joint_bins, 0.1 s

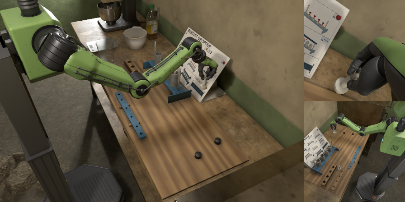R joints 46 9 72 -82 11, 698 -256 251, 0 0 -100, 96 -26 0, 8, tips 14 35 124, 23 58 125, 6 57 125, -10 43 56. Torso joints 887. Base. Camera -68 -932 969, 41 62 -66, 83 -55 0

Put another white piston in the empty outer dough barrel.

128 128 128 128 128 0 128 128 128 128 128 128 128 128 128 128 128 128 128 128 128 140
